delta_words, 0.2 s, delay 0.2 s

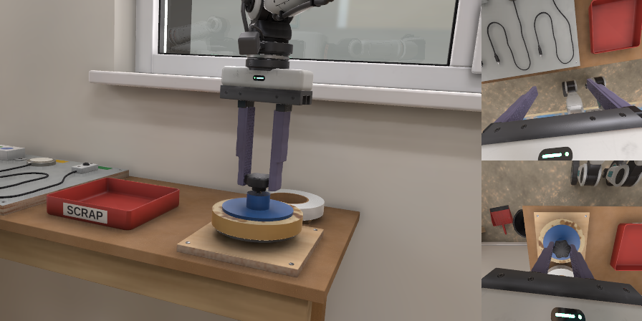R 37 150 660, 0 100 0, -87 0 49, 41. L -475 73 732, 0 100 0, 93 0 -37, 128. Base. Camera 253, 1 18 98, 100 -6 0

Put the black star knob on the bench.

R up 1 ccw 45 close 10 L right 0 B500500500
